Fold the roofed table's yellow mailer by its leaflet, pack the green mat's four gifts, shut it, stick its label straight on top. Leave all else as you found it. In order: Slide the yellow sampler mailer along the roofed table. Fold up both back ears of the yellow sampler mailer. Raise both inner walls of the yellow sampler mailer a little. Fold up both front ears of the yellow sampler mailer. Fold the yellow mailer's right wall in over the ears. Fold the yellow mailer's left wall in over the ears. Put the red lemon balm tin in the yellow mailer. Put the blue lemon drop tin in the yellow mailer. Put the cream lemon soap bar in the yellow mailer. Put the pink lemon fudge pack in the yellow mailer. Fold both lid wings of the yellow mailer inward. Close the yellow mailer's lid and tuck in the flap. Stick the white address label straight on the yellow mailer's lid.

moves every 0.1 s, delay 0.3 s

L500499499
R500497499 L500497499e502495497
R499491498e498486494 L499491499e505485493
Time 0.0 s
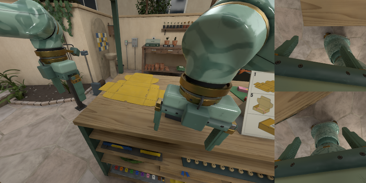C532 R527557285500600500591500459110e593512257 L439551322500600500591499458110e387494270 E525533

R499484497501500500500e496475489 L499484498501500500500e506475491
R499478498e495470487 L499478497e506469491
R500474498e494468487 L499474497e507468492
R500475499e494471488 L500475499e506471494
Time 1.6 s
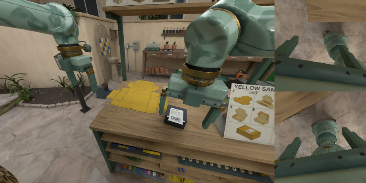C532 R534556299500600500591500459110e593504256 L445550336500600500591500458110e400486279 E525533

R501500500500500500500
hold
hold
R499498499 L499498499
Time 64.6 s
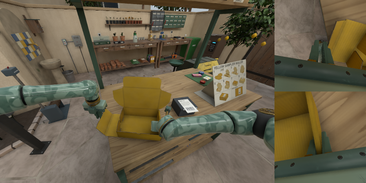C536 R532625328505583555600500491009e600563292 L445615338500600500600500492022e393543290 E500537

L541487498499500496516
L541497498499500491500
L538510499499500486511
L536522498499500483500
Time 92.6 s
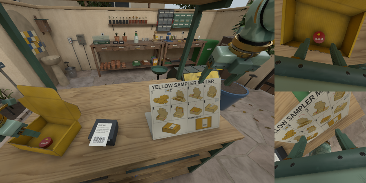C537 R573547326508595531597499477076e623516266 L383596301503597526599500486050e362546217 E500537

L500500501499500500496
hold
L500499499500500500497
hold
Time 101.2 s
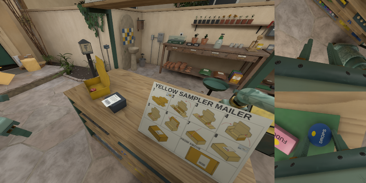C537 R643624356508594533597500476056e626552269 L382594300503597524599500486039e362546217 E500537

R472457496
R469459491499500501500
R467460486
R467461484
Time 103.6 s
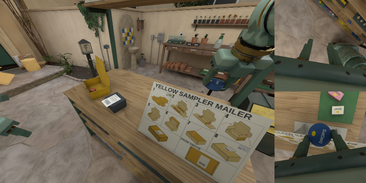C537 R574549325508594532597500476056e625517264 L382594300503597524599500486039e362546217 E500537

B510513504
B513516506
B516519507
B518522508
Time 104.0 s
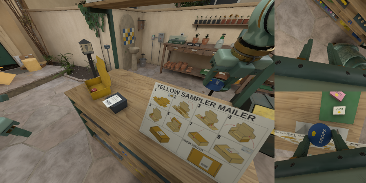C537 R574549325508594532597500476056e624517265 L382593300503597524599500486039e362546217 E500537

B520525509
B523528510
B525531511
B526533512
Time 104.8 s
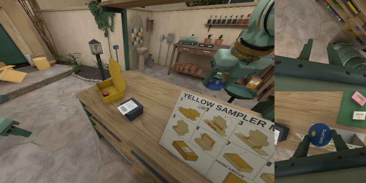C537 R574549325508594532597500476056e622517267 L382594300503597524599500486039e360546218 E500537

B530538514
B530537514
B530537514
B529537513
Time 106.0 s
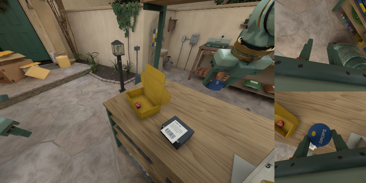C537 R574549325508594532597500475056e625516264 L382594300503597524599500486039e362546217 E500537

B513515506
B510512505
B507509503
B504505501
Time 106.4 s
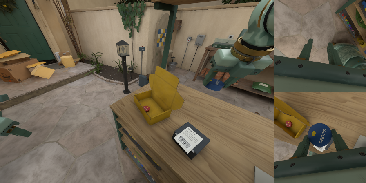C537 R574549325508594532597500475056e624516265 L383594300503597524599500486039e362546217 E500537

hold
hold
hold
hold
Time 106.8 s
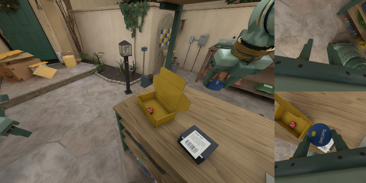C537 R574549325508594532597500475056e625516264 L383594300503597524599500486039e363546217 E500537

hold
R483512505499510501500
R466525511498520501500
R459531514498523501500
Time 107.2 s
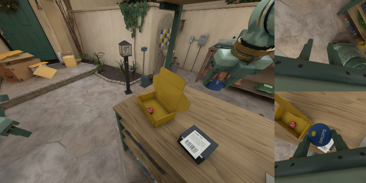C537 R574549325508594532597500476056e625517264 L382594300503597524599500486039e362546217 E500537

R459530514498523502500
R461530514498523502500
R463531516499522502500
R466533519500520501500
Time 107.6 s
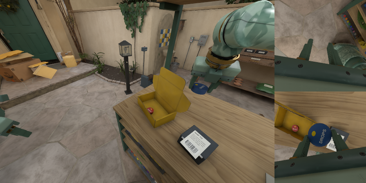C537 R560559329515595526586500450056e611511278 L383594300503597524599500486039e363546217 E500537

R470535523500518500500
R476536528501516499500
R481537531502514499500
R486537533502511499500
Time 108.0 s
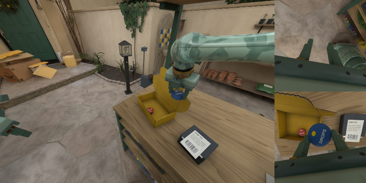C537 R546572336520596519568500427056e597511289 L382594300503597524599500486039e362546217 E500537

R490538535502509498500
R492538536503508497500
R493535533503508497500
R495521520
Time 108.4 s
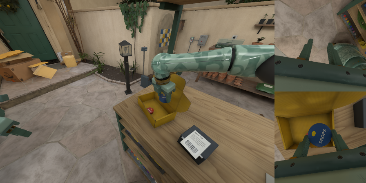C537 R537588349526595514551499414056e580520299 L382594300503597524599500486039e362546217 E500537

R498506507502501500500
hold
hold
hold
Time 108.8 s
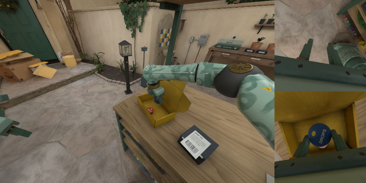C537 R534602361531594513542499409056e567532304 L383594300503597524599500486039e363546217 E500537

hold
R502519503
R505538507
R510546508
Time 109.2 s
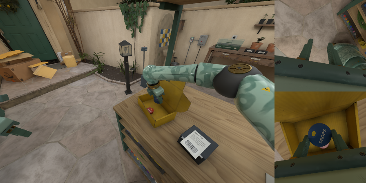C537 R534602362531594514542500409056e567532304 L382594300503597524599500486039e362546217 E500537

R514543507
R511533504
R505522501500500500510
R501511500500500500509
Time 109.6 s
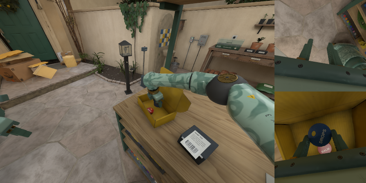C537 R537618364531594514541500409056e565544305 L382594300503597524599500486039e363546217 E500537

hold
hold
R499496499
R493477496
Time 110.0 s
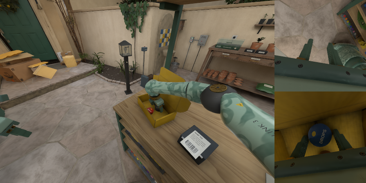C537 R539626365531594514541500409065e564549305 L382594300503597524599500486039e363546217 E500537

R488457493
R488446490500498500500
R491446487500496500504
R498448482499493501500
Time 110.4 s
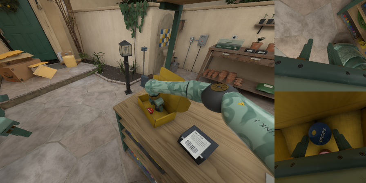C537 R537623365531594514541500409065e565546305 L382594300503597524599500486039e362546217 E500537

R504450476498489502500
R509452472498486502500
R512453471497485502500
R513454470497484502500
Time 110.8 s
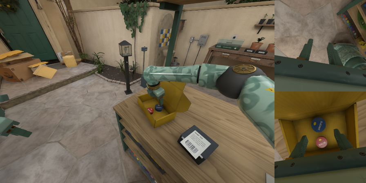C537 R534597358528594517549500413069e575527302 L383594300503597524599500486039e363546217 E500537

R514455470497483502500
R519456474498479501500
R523458479498475501500
R527464487498473501500
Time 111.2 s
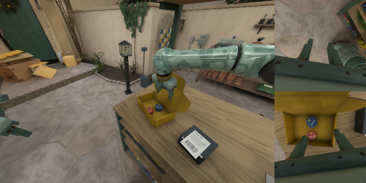C537 R539577346521596520568500427069e590515294 L382594300503597524599500486039e362546217 E500537

R531470494499471500500
R532475499499470499500
R532478501500470499500
R532479502500471500500
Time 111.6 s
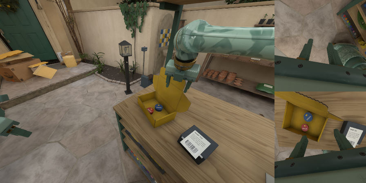C537 R549560339511596524591501458069e606514284 L382594300503597524599500486039e362546217 E500537

R530481502500473500500
R518488501500483500500
hold
hold
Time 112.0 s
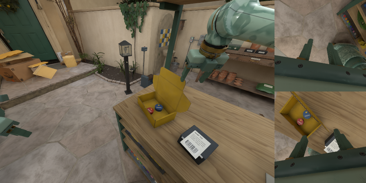C537 R563551339499596526600500501069e616519277 L382594300503597524599500486039e362546217 E500537

R500500500
hold
B498498499
B495494498
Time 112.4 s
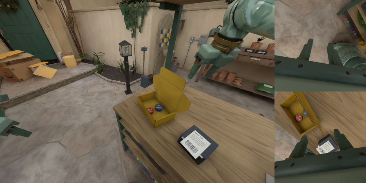C537 R566549339497596526599500511069e617519277 L382594300503597524599500486039e363546217 E500537

B491489496
B488485494
B485481492
B481477491
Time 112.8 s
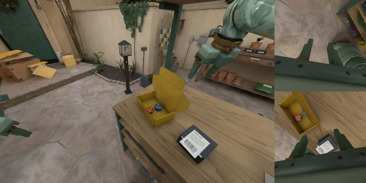C537 R566549339497597526599500511069e618519276 L383594300503597524599500486039e364546217 E500537

B478474490
B475470488
B473467487
B470465486
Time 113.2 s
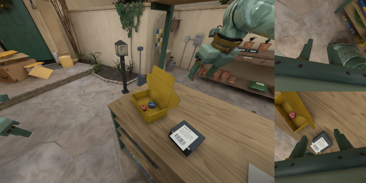C537 R566549339497597526599500511069e619519275 L383594300503597524599500486039e364546216 E500537

B468462485
B467460484
B466459484
B464458483
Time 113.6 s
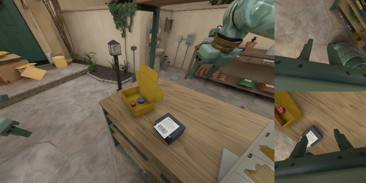C537 R566549339497597526599500511069e619519274 L382594300503597524599500486039e365546216 E500537

B464457483
B464457483
B465458483
B465458483
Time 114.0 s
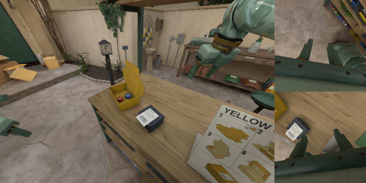C537 R566549339497597526599500511069e620519274 L382594300503597524599500486039e365546216 E500537

B465459484
B467461485
B469463485
B471465486
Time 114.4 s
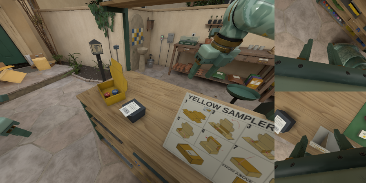C537 R566549339497597526599500511069e619519274 L382594300503597524599500486039e365546216 E500537

R499500500 B473468487
B476471488
B479474490
B482478491
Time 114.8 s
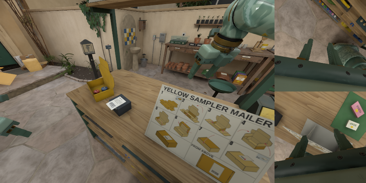C537 R566549339497596526599500511069e617519277 L382594300503597524599500486039e362546217 E500537

B485482493
B489486494
B492490496
B496495498
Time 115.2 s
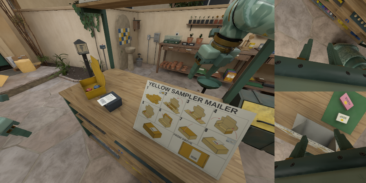C537 R566549339497596526599501511069e617519276 L382593300503597524599500486039e363546217 E500537

hold
hold
hold
hold
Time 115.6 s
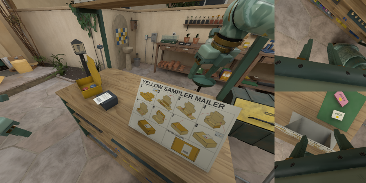C537 R566549339497596526599501511069e616519277 L382593300503597524599500486039e362546217 E500537

hold
hold
hold
R507516513501488500500
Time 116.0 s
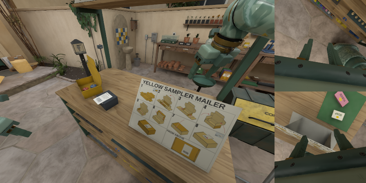C537 R566549339497596526599500511069e617519277 L382594300503597524599500486039e362546217 E500537

R514532526501475500500
R519540529501472500500
R520542525502473500500
R521544517502474501500
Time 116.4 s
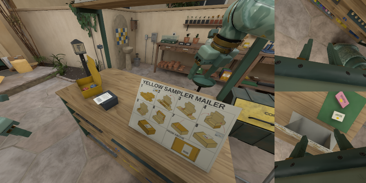C537 R567551342495596526598500518069e617522278 L383594300503597524599500486039e363546217 E500537

R522545509502477501500
R523547504502479500500
R523547501501481500500
R524547499501481500500
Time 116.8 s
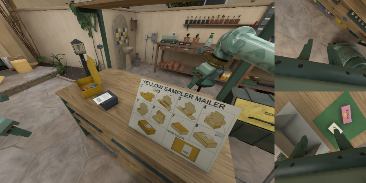C537 R577572353482596522580501560069e620540278 L382594300503597524599500486039e363546217 E500537

R524546499501481500500
R524547499501481500500
R521543499501483501500
R513526499501489500500
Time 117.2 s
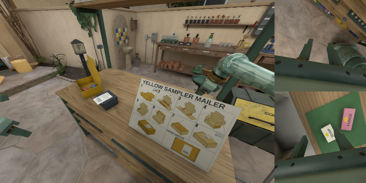C537 R585591353477596518562501579069e622548276 L382594300503597524599500486039e362546217 E500537

R504508499
R500500499
hold
hold
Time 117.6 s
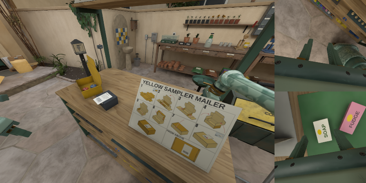C537 R594608353472595512541500591069e622556274 L382593300503597524599500486039e362546217 E500537

hold
R500499500
R501499500
hold
hold
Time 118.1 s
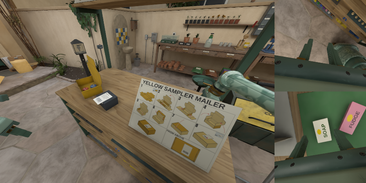C537 R594608353473595512541500591069e622556274 L382594300503597524599500486039e362546217 E500537

hold
R502510500500499500496
R504522501
R504527502
R502526502
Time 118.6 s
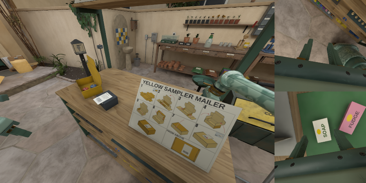C537 R594608353473595512541500591069e622556274 L382594300503597524599500486039e362546217 E500537

R500525501
R498523500501499500496
R499514500
R500505500500500500496
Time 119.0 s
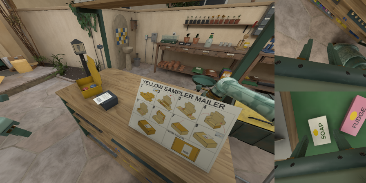C537 R596619353472595512540500592065e620561275 L382594300503597524599500486039e362546217 E500537

hold
R500499499500500500496
hold
R500499500500500500496
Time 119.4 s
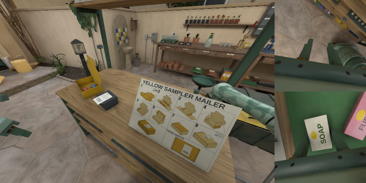C537 R595625354472595512540500592057e619564276 L382594300503597524599500486039e362546217 E500537

hold
R500499500500500500496
hold
R500496499
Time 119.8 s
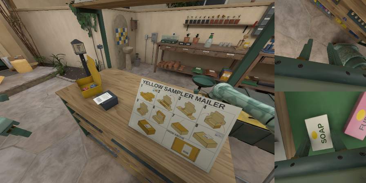C537 R595625354472595512539500592051e619564276 L382594300503597524599500486039e362546217 E500537

R499478499e505488499
R499459499e507480499
R497450497500502500500e508478497
R492449497500505500500
R487452498499509500500
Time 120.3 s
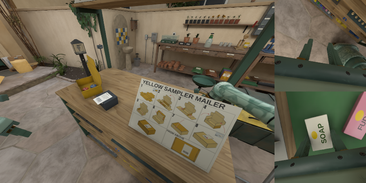C537 R595621353472595512540500592051e619561275 L382594300503597524599500486039e362546217 E500537

R482454499499514500500
R478455499499517500500
R477456499499519500500
R477455499499519500500
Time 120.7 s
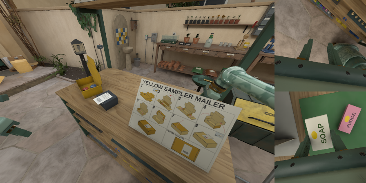C537 R591598353474596515549500587051e622550275 L382594300503597524599500486039e362546217 E500537

R477456499499520500500
R477456496499521500500
R479457492499523500500
R481458486499525500500
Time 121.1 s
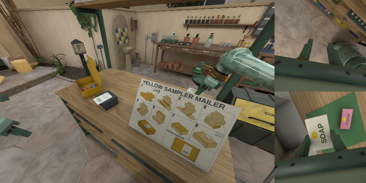C537 R582581353479596520569500572051e621544277 L382594300503597524599500486039e362546217 E500537

R483461481499526500500
R485463477499527500500
R487466476498526500500
R492479484498516500500
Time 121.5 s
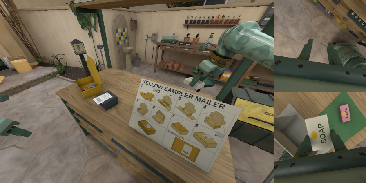C537 R572560348489596525592500539051e618529279 L382594300503597524599500486039e362546217 E500537

hold
R501500500500501501500
hold
hold
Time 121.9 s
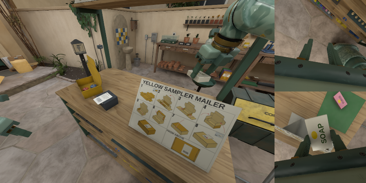C537 R568548341498597526599499511051e617520278 L383594300503597524599500486039e363546217 E500537

hold
R500500500
hold
R500500500
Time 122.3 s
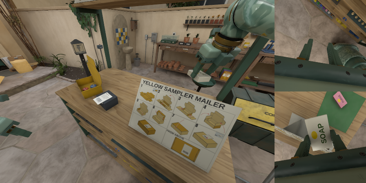C537 R568548341497596526599500510051e617520277 L382594300503597524599500486039e362546217 E500537

hold
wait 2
B501502501
B504505502
B507508504
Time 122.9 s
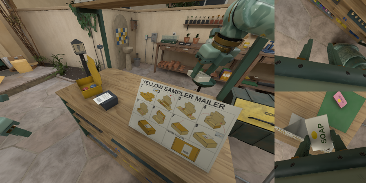C537 R568549341497596526599500510051e617520277 L382594300503597524599500486039e362546217 E500537

B510512506
R499500500 B512515508
B515518509
B517521510
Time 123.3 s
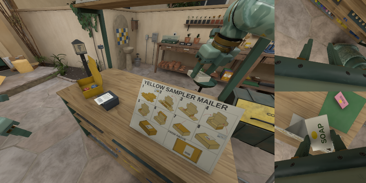C537 R568549341497596526599500510051e617520277 L382594300503597524599500486039e362546217 E500537

B520524511
B522527513
B523529514
B524531515
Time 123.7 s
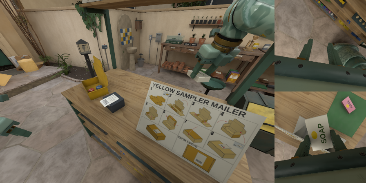C537 R568549341497596526599500510051e616520277 L382593300503597524599500486039e362546217 E500537

B526533516
B527534516
B528535517
B529536518
